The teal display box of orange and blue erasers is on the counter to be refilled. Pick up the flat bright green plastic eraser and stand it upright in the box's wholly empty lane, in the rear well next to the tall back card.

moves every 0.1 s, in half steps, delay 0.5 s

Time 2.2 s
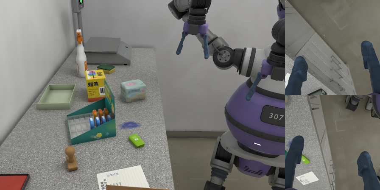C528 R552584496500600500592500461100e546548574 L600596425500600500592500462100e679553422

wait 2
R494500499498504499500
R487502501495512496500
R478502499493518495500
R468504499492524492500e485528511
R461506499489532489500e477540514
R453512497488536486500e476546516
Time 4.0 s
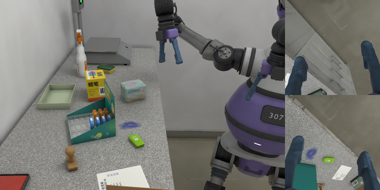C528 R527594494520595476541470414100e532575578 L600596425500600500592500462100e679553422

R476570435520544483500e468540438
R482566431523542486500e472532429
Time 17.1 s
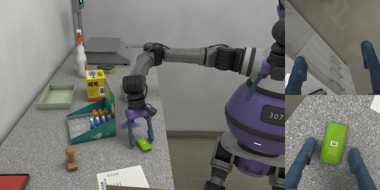C528 R503650440518591463410500455062e514596538 L600596425500600500592500462100e679552422

R500504500498498499494
R500506500498498499474
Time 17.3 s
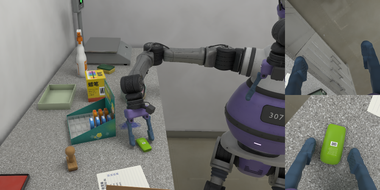C528 R504650440520589460410500456062e514597539 L600596425500600500592500462100e679552422

hold
hold
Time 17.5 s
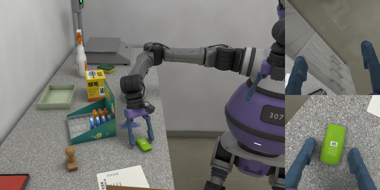C528 R504649440520589460410500455062e514597540 L600596425500600500592500462100e679552422

hold
R500498500502500501500
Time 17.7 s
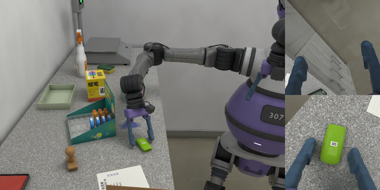C528 R504650440521589459411500455062e514597540 L600596425500600500592500462100e679552422

R498482499501498503495
R496464498503496508500
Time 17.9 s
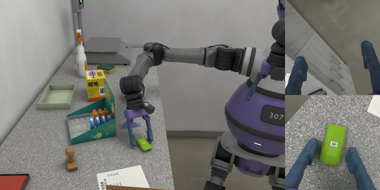C528 R504650440521589459411500455039e514597540 L600596425500600500592500462100e679552422

R489462495512486523500
R482472492522474540500
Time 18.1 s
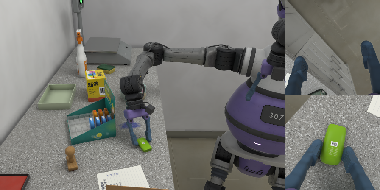C528 R504650440521589459411500455039e514597540 L600596425500600500592500462100e679552422

R476478490527468549500e499476445
R473480491528468551500e501474446
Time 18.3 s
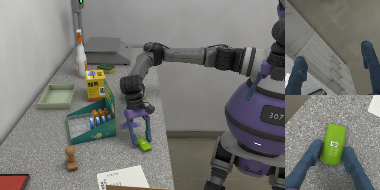C528 R503649440520589460411500454038e514597539 L600596425500600500592500462100e679552422

R475480493528468551500e503476451
R475484492528468551500
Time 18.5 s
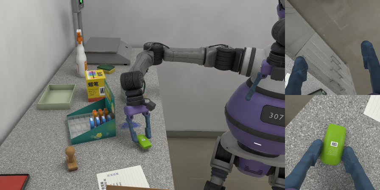C528 R502644440515592464414495450038e514595537 L600596425500600500592500462100e679552422

R474486489528468551500
R473490491528468551500
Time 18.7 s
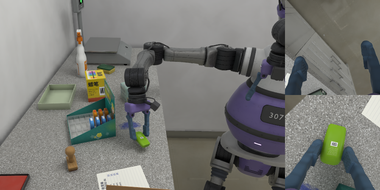C528 R500642439501597475423485439038e514593531 L600596424500600500592500462100e679553422

R473492491528466551500
R476494490528466551500
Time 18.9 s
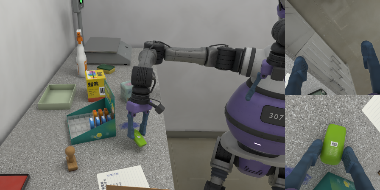C528 R497640438484598485434478428038e514590526 L600596425500600500592500462100e679553422

R477496488526468552500
R477498488526468550500
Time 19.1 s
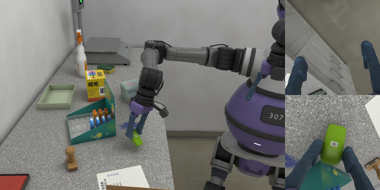C528 R494638437467594492449475418038e515589521 L600596425500600500592500462100e679553422

R477500488527468549500
R479502489522472544500e504494486
